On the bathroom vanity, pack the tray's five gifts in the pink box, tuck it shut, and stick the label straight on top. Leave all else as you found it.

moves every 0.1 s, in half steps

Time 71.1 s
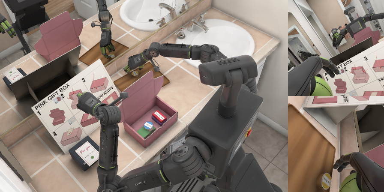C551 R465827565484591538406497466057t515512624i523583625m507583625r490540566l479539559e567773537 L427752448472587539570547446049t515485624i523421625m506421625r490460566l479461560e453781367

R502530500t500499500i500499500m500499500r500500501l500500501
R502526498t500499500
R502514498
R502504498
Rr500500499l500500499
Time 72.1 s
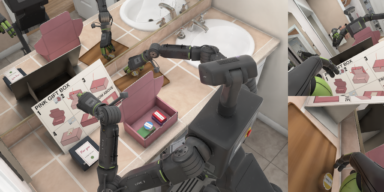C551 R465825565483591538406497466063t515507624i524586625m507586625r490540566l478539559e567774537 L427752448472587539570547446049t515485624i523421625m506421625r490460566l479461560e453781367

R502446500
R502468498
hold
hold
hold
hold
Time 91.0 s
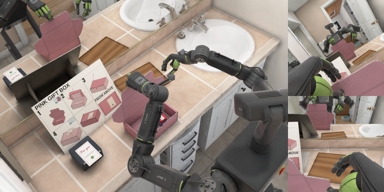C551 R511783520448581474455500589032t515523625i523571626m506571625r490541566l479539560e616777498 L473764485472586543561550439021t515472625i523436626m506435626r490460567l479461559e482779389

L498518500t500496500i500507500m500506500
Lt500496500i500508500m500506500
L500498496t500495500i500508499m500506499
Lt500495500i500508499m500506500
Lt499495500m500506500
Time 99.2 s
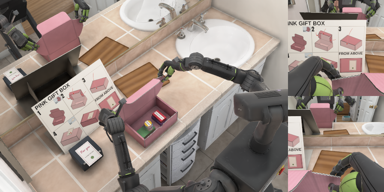C551 R505791516448581474455500589012t516533625i524559626m506561625r490541566l479539560e613780497 L447792461527581552589500454012t515468624i523441626m506439625r490460566l479461560e477793362

Rt499505500i500494500m500495500 Lt500495500i500506500m500505500
Rt500505500i500493500m500495500 Lt500495500i500507500m500506500
Rt500505500i500495499m500495500 Lt500495500m500500499
Rt500505500i500496499m500495500 Lt500495500i500504499m500498500
Rt501505498i499496498m500498498 Lt500498500i500503499m500500499
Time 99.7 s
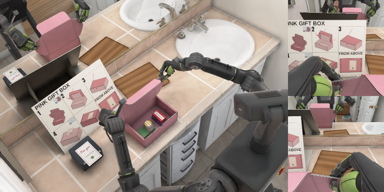C551 R505791516448581474455500589001t515538625i524551626m506555626r490541566l479539560e613780497 L447792461527581552589500454002t515461625i524448626m506441625r490460566l479461560e477793362

Rt502513495i498493498m499495497r500500498l500500498 Lt501493497i499507497m500506498r500500499l500500499
R502498496500502500500t503521491i497490496m499491494r500500497l501500497 L502498498500498500500t502485494i497511496m499510497r500500497l500500497
R504498494500512502500t503521491i497490496m499490495 L506496496502488500500t503479491i496513495m499511496l501500497
R508498488498524504500t503521491i497489495m500489495r500500497l501501497 L512496492504476500500r500500497
R510498482498532506500r500500497 L516498490506468498500r500500497l501499497e510516498
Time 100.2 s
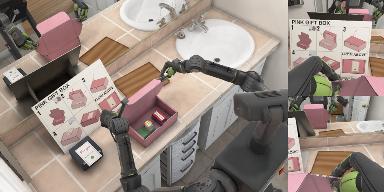C551 R505791515444580479466500594000t514540624i523550625m507555625r490540562l479540556e613782496 L448792461521580556594500465000t514460624i523450626m506445625r490460563l479461557e478795362

R510498480498536508500l500500498 L522498490508464498500
R509500472498536508500t504520492r500500497l500500498 L528498491508464498500m499510495r500500497
R507502466498536508500 L534500491510464496500r500500497l500500498
R505502456498536510500m498488494r500501497l500501498 L542500495510466496500
R499502448500534510500 L548500501510466498500t506480492r500499497l500500498
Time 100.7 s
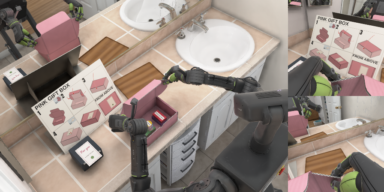C551 R508791509433574500500500600000t514541624i523552626m508554625r490541559l479540553e610788493 L455792458501575567600500498000t513460624i523449626m505446625r490460559l479460553e483801363

R493502446502532510500 L552500507510466502500
R487504446502530510500t504519492i497486494m498491496r500501498l500501498 L554502511510468502500i497515494m500507497l500499499
R483506448504526510500i497485494m498493497 L552502517512474504500
R481508448508522510500e453518473 L550506519512478508500t502479492i496515494m500503499r499499499l500499499
R489516452512516512500t500521491i496484494m500497498r500501499e476520478 L548514509514486512500t498479491i493516494m500501500l500499499
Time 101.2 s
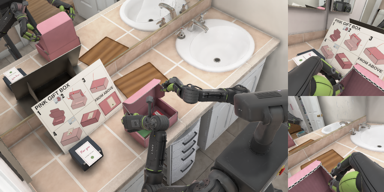C551 R506792498429566523527496596000t520539624i525556627m506550623r490542556l478541551e598794486 L465793460478567571596504527000t520461625i527444627m506450623r490458556l478459552e493808372

R501526454516506516500t497521492m500498499 L546520499518494516500m500499501r499499499
R511534456518500518500 L542528489520500518500
R515538460520498520500t495519492 L538532487522502518500t495479491r500499500e521532444
R515544466520496520500 L534538487522504520500e517528438
R513548472520494518500 L530542487520506520500t495480491i493520492
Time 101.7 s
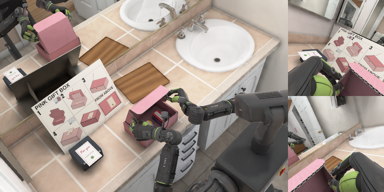C551 R511798491419546537534485593000t520540624i525558628m506552624r490543556l478541551e605802481 L472800455463546581593515534000t519461624i527443627m506449624r490457556l478459551e500816360

R512550476520494516500t494518492 L528544487518508518500
R512552480518494514500 L522544488516508518500
R512552486514492510500e538512495 L516544488512508514500
R510548494510490504500 L510542490506510510500
R504532498 L508528498502508506500t496480491i492521492
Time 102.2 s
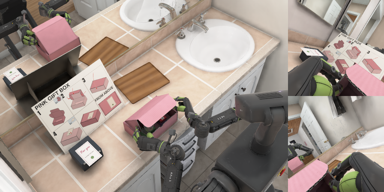C551 R516808488413529540534476591000t518540624i525557627m506552624r490543556l478541551e615807478 L475809450461530587591524533000t517461624i527444627m506449624r490457556l478459551e504820346

hold
R494510498500496496500
Rt495519492i495481493m500498499 L502506504
L502506504496504500500
Rt496515494i497486495m500499499
Rt499505498i500496499m500499500
Rt501499500i501502500m500501500
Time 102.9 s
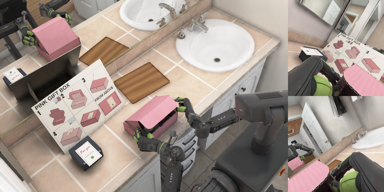C551 R516808488413529540534476591000t516539624i524556627m506551624r490543556l478541551e616807478 L476809450461529587591524533000t515461624i522444627m506448624r490457556l478459551e504820345

Rt501497500i500503500m500503500
Rt500495500i500504500m500506500
Rt498483500i499517498m500517501r500500503l500499504
Rt498477499i500522495m500519501r500499504l500499503
Rt498485499i500524494m500517501r500498507l501498506
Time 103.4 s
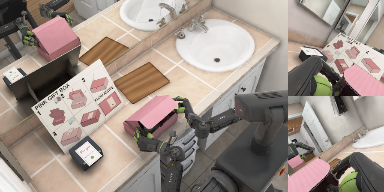C551 R515809488413530539533476591029t516524625i523569626m506566625r490542558l478541553e616807478 L475809450461529587591524533000t515461624i522444627m506448624r490457556l478459551e504820345

Rt499494500i500510498r500499504l500500503
Ri500500501r499501504l500500503
Ri500494502r500500502l500500502
Rr500500502
hold
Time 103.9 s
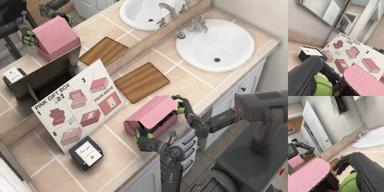C551 R515809488413531539532476591044t515517625i524577625m506575625r490541564l478540558e616807479 L475809451461529587591524533000t515461624i522444627m506448624r490457556l478459551e504820345

Rr500499501l501500501 Lt499480492m501501500
R504498498r500499501
R522492492
R542486485r500500501l500499501
R556476485502496496500
R556466497504492490500e553470527
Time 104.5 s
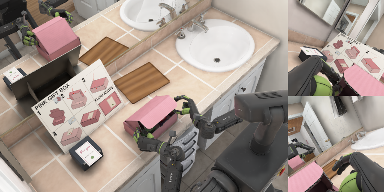C551 R522807485413532538531475592043t515517625i524576625m506575625r490540566l479539559e622807479 L475809451461529587591524533000t515461624i522444627m507448625r490457556l478459551e504820345

R541452531504486482500e555440547
R523440562506482476500e555418559
R503432564509478474500e543416553
R487430546509478472500e521424544
R472430521509478472500e491438536
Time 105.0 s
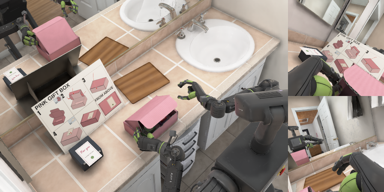C551 R527792497416548526509464593043t515517625i524576625m506575625r490540566l479539560e633788492 L476809451461529587591524533000t514461624i522444627m507448625r490457556l478459551e504820345

R456434499509478472500e463452529
R442442479509478472500e439462525
R433450463509478472500e418468518
R433466451509478472500e412474510
R439478443509478472500e416476504
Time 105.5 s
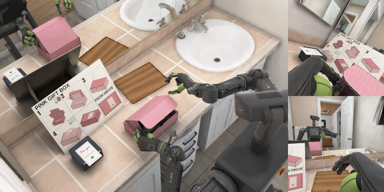C551 R512780491428567515479458589043t515517625i524576625m506575625r490540566l479539560e617777498 L476809451461529587591524533000t514461624i522444627m507448625r490457556l478459551e504820345

R445492439509478472500e420476498
R445500435509478472500e418478492
R445508429509478472500e416480486
R445512425509478472500e414480480
R444512423509478474500e413480472 Lt498480492m499500500
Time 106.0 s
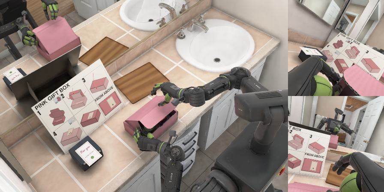C551 R497781473446584508451461578043t515517625i524576625m506575625r490540566l479539560e594771496 L476809451461529587591524533000t514461624i522444627m507448625r490457556l478459551e504820345

R445514425509480474500e417480468
R453512433506482476500e429480469
R463508447506486482500e445484473
R481504470504492490500 Lt498481492m500507495
R496500490
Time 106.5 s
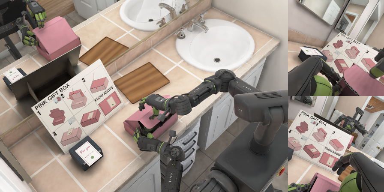C551 R486785457462592507434467567043t515517625i524576625m506575625r490540566l479539560e577767488 L475809451461529588592524532000t514462624i522445627m506448624r490457556l478459551e504820345

hold
Lt498480492i497521492m499505498
hold
Li497519492
Lt497478491m500502499
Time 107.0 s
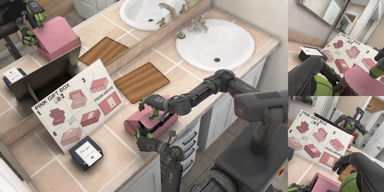C551 R486785457461592507434467567043t515517625i524576625m506575625r490540566l479539560e577767488 L475809451461529587591524533000t515464625i523447626m505452623r490457556l478459551e504820345

R504498502 L504504502
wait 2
Lm500501500
hold
R504502500 Lt498488496i499509497m500500499
R506508498498498500500 Lt501500500i500499500m500500499
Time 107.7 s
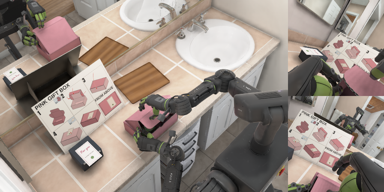C551 R486785458461592506434467567043t515517625i524576625m506575625r490540566l479539560e577767489 L475809451461529587591524533000t515464625i524447626m506451622r490457556l478459551e504820345

R506514496496498500500 Lt500502500i500497501m500498500
R506514496 Lt499504500i499496501m500495501
R506510498498500500500 Lt499509499i499488499m500488501r500501502l500501501
Lt500520499i499476497m500479502r500501504l501503503
L504496488t500524499i499467494m500475502l501502505
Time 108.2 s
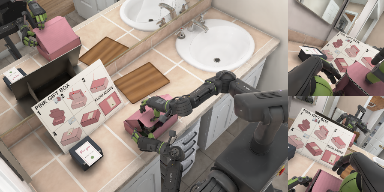C551 R487788457462592504433469567043t516518625i524576625m506575625r490540566l479539560e578769489 L476810451462530587592524531031t515478624i522430626m506435624r490458559l478461553e504820345

L513490468t500517500i500478498m501478502r500501507l500501503e497494474
L519488452498502502500i501492500m501485501r500501505l500500502e493490456
L517490446496508504500r500501505l500499503e487486442
L501496456490514508500i501502501m500497500r500500502e471474437
L476502476486522514500l500500503
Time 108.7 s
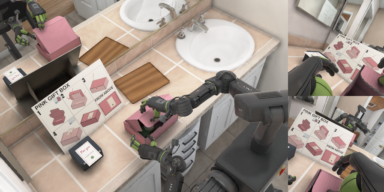C551 R487788457462592504433469567043t516518625i524576625m506575625r490540566l479539560e578769489 L478809439468534588593530523060t515491624i523415625m506416626r490460566l478460558e500817333

R500498500 L460504491482526516500
L454504497482528516500i500501500
L454504497482528516500l501500501
Rt499500499 L452504497482528516500
L452504497482528516500
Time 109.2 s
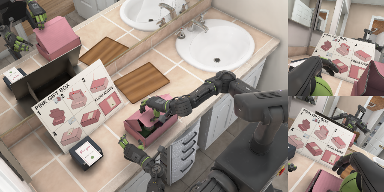C551 R487788457462592504433469567043t515518624i524576625m506575625r490540566l479539560e578769489 L465811439485545588589545492060t515491624i523416625m506416625r490459566l479461560e487801321

L452504495482526516500
L454504495480526516500
L454504497480528516500
Rt500500501 L454504499482528516500
L458504499482528516500
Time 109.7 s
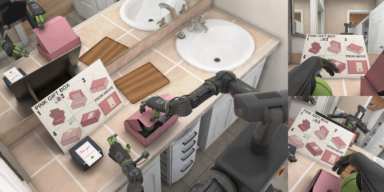C551 R487788457462592504433469567043t515518624i524576625m506575625r490540566l479539560e578769489 L452813438499559580576553462060t515491625i523416625m506416625r490459566l479461560e478787316

L460504501482528516500
Rt501500500 L464502503482526516500
L470502505482526516500
Rt501499500 L474502507480528518500
L478504512480528516500
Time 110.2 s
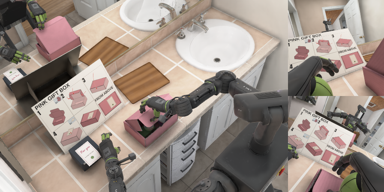C551 R487788457462592504433469567043t515518624i524576625m506575625r490540566l479539560e578769489 L443815439508573568554553435060t515491625i523416625m506416625r490459566l479461560e471776320

L480502514482526516500
L488504524482526516500
L495510542482528516500
L513512560480528516500
L535512575480526518500
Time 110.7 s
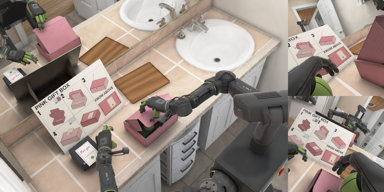C551 R487788457462592504433469567043t515518625i524576625m506575625r490540566l479539560e578769489 L442819449512585551528546416060t515491625i523416625m506416625r490459566l479461560e464765335

R502504494502500500500 L548508583482526518500
R498514484506502498500t499500500 L554510583482526516500e496474602
R496522480512504498500 L553512569486520512500
R498528484518506498500 L545516545492510506500
R500530490524508498500 L538514523
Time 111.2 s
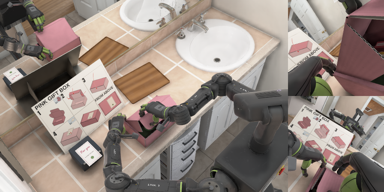C551 R486793454463592515435463566044t514517625i524576625m506576625r490540566l479539560e574770486 L455823467511592538509537408060t515491625i523416625m506416625r490459566l479461560e463758358

R500530494530508503500 L532508505500500502500
R500528498532508507500 L524504496
R500528500534508511500t501502499e478504480
R498526500534508515500i500499500m501499500 Li502503501
R498524504534508519500 L510500498
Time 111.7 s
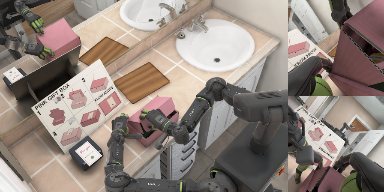C551 R485800455458579544444439556044t514518624i524576625m506576625r490540566l479539560e568772480 L458824467510592539509538408061t515491624i523413625m506416625r490459566l479461560e463757359

R498524504528506521500t502502500 Li502504501
R498518506522502518500 Li502505500
R500512506514500512500t502501501 Li502506500
R500506506506500506500t502500501
Rm499500500 Li503506500
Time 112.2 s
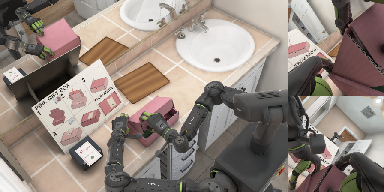C551 R484802456450567555453426548041t515520624i524576625m507576625r490540566l479539560e567776477 L458824467510592539509538408061t515491624i523413625m506416625r490459566l479461560e463757359

Rt501498501 Li503507500
hold
R504506500502500502500 Li502507500
R508518496502502502500 Li501507500
R510528494
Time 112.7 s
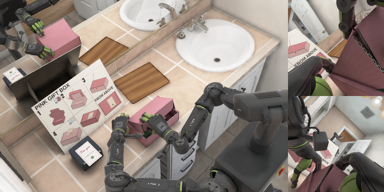C551 R485805455450566555453425547044t515518625i524576625m506577625r490540566l479539560e567777477 L458824467510592539510538408060t515491624i524415625m506416625r490459566l479461560e463757359

R510532494e500514492 Li501507500
R512528494498500498500t501500500e500508496
R514524492494500494500
R514518492488496494500 Li500507500
R514510492482492496500t500503499i500499500
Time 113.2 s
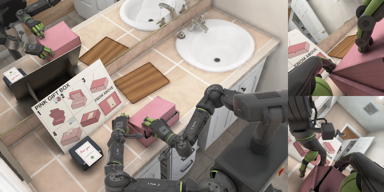C551 R487810452451571551451429551047t516516625i524578625m506578625r490540566l479539560e568780476 L458824467510592539509538408060t515491624i524416625m506416625r490459566l479461560e463757359

R516508492480490496500t500510499i499496500m500495499r500500499l500501499
R516506494480490496500t500508499i499495500r500500497l501501498
R512504494486492496500t500506499i499494499l501500497
Rr500500497l500500497 Li500502500
Ri500497499m500496499r500500497 Li500501500
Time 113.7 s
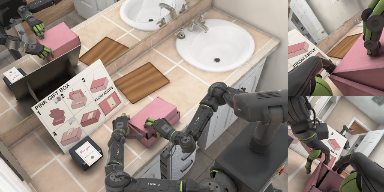C551 R490812451450577539445437555041t515521624i523576625m506577625r490540563l479539556e572780480 L459824467511592538509538408058t515491625i524420625m506416625r490459566l479461560e463757359

Rt500503500l500501498 Li500500499
Rt500502500i500498500r500501498l501501498 Li500499500
R506504500494500496500t500500501i500499500m500498499l500501498 L488490494t500488500i500501500m500512500
R508510498488500490500t500499500m500498500l500500499 L464476485i500501500
R512516500482500484500t500498500i500499500m500498500r500500501l500500501 L455470469504496502500t500489500i499500500m500512500
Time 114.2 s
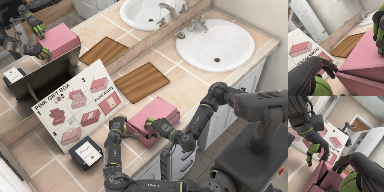C551 R490813450454581535443442558038t516525624i524577625m506578625r490541560l478540554e573780480 L453822464510592539509538408043t515481625i524420625m506426626r490459566l479461560e463757357

R518522506478500480500t499495500e516498514 L463474451510488506500t500496500
R520526508480500480500t499493501m500498500r500500502l500499502 L473480437516478510500t500497500i500499500m500503500
R518526508484500482500i500501500r500500502l500499502 L479482434518474514500t500497500
R514528508488500486500 L483488434518474514500t501495499i500504500m500503499l500500499
R512534508t494485503r500499502l501500502 L483490436518474512500t500498500i500505500m500501500l500501500
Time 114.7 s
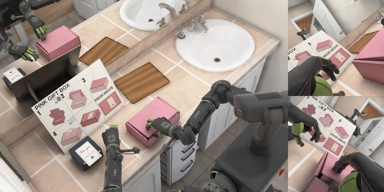C551 R493815450464590522436458565028t521535621i524577625m507579626r490541563l478539557e575780483 L445817447491585552522553418034t515476624i524421625m506431625r490459566l479461559e463757337

R510534508498502494500 L483490436520474512500t500498499i500502500l500501500
R510532510 L481490436520474512500t501491498i500503500m500504499r500500499l500500499e521526428
R510514514498500494500 L481490436518474512500t500501500i500504500m500499500r500500501l500499500
R510488518 L481488438518474512500t500502501i500505500
R513472538492496494500r500500501e523472528 L483490438520474512500i500505500r500500501l500500501
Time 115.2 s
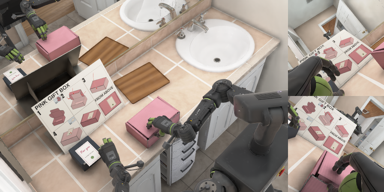C551 R494815452466592520435462565038t517524624i524577625m507577625r491540564l479539558e577779484 L439814430468572561534569436030t515474624i524427625m506431625r490459566l478461559e468763318

R519466562482490494500i500499500r500500502l500500502e557462551 L485488436520474514500i500502500m500499500
R526466581476484494500e587464560 L485488434520474514500i500503500
R530472589474482493500e599464556 L483488436518474512500
R528476593472482493500e597462546 L483490440518476512500
R526478593472482491500e589460536 L485492448516478510500
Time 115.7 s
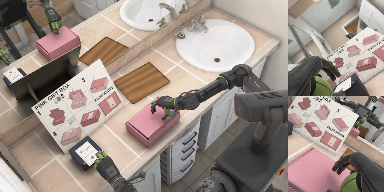C551 R501808474472596494423482561044t515518624i524576625m507576625r491540566l479539560e599770498 L433811412445556562537583458030t515475625i524430625m506431625r490459566l478461560e473764309

R526476593472480493500 L491496464510484508500
R526476593472482493500
R524478584474484493500
R523484568478486496500 L502498500500500500500
R515488546486490498500
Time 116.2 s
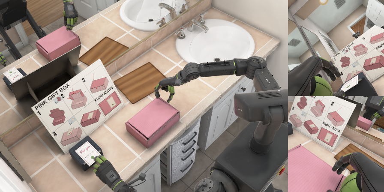C551 R507803495480593469414499551044t515518624i524576625m507576625r491540566l479539560e614762502 L432811409441553561537585462030t515475625i524431625m506431625r490459566l478461560e474764308

R508494518
R504496502
hold
hold
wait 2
L504496502
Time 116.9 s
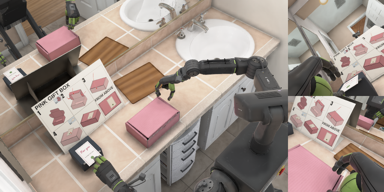C551 R507803496481593468414500551044t515518624i524576625m507576625r491540566l479539560e614762502 L431811409441553561537585462030t515475625i524431625m506431625r490459566l478461560e474764308

hold
hold
hold
Rt500506500i500496500m500495500 L492518508t500494500i500504500m500505500
L482536516
Ri500496500m500495500 L476536522i500505500m500505500
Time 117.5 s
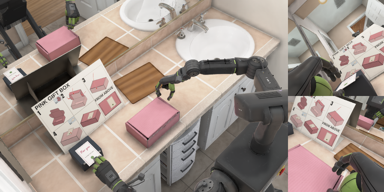C551 R507803496481593468414500551036t515522624i524573625m506573625r491540566l479539560e614762502 L430815411441553561537585462023t515472625i524433625m506434625r490459566l478461560e473767311

Rt500504500i500496500m500495500 L473522525t500495500i500505500m500505500
Rt500504500i500496500m500495500 L473510525t500495500i500505500m500505500
Ri500496500m500495500 L478500522t500495500i500505500m500505500
Rt500504500i500496500m500495500 L488496514t500495500i500505500m500505500
Rt500504500i500496500m500495500 Lt500495500i500505500m500505500
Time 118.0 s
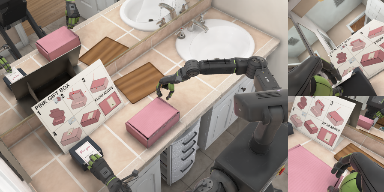C551 R507803496481593468414500551025t515527624i524567625m506566625r491540566l479539560e614762502 L423818417441553561537585462008t515465625i524441625m506441625r490459566l478461560e471771317

Rt500504500i500496500m500495500 Lt500495500i500505500m500505500
Rt500504500i500496500m500495500 Lt500494500i500505500m500505500
Rt500504500i500496500m500495500 Li500505500m500500499
Rt500504500i500496500m500495500 L502498500t500494498i499502499m500503498
Rt500504500i500496500 Lt501488495i498505497m499506496r500500497l501500498
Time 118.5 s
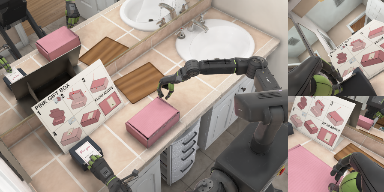C551 R507803496481593468414500551012t516533624i524561625m506558626r491540566l479539560e614762502 L423818417441553561537585462001t515461625i524444626m506444625r490459566l478461560e471771317

Rt499504500i500496500 L502494500t501483493i498508496m499509496
Rt500502499i500499500m500499499 L506474494t502483493i498509496m499509496r500500497l501499497
Rt500507498i499497499m500497498r500500499l500500499 L512448488t502486494m500509496r500500497l501500497
Rt500502499i500499499m500499499r499500500 L520424480i498509497r500500497
Rt501507498i500496499m500497499r500500498l500500498 L524410482t502488495r500500497l500500498
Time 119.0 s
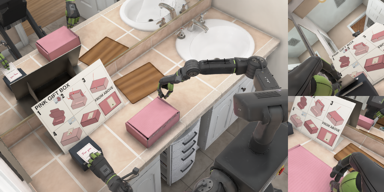C551 R507803496481593468414500551001t515539623i523557625m506554624r490540566l479539559e615762502 L425808415441553561537585462000t515456623i523446625m507446625r490460562l479461556e472766312

Rt501511496i499494498m499495498r500500497l500500497 L536408499r500500497l500500498
Rt501513495i499494498m499494497 L552418517l500500498e502472488
Rr500500497l501500497 L567446543r500499497l500499498
Rt500501500i500500501m501500500r500500497l501501498 L579476566
Rt500495502i500503501m501503501l501501498 L583494576
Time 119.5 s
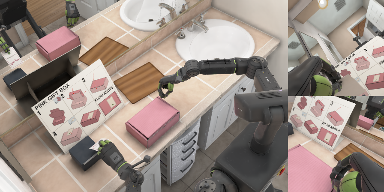C551 R507803496481593468414500551000t516545621i523554624m506552623r490540561l479540555e614762502 L440792423441553561537585462000t515457623i523446625m507446624r490459558l479460553e471762312

Ri500502501r500501497l500500498 L583496576r499499498l500499498e472534585
Rt499494503i501501501m500504502r499501504l500499505 L585496576e476536596
L585496576e482536602
L583496576e490536608
Rt500499500r500500502 L581496576e500538612
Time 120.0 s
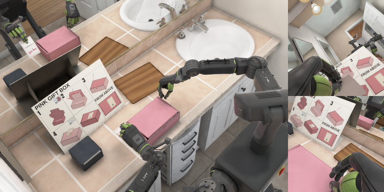C551 R507803496481593468414500551004t515538625i524556626m506556625r490541565l479539559e614762502 L462791443441553561537585462000t515457623i523446625m507446624r490458556l478459551e466772337

L581496576e510538614
Rr500499501 L583496576e518534614
R502498498 L583496574e526530613
L583498574e536528611
L583498574e546526609
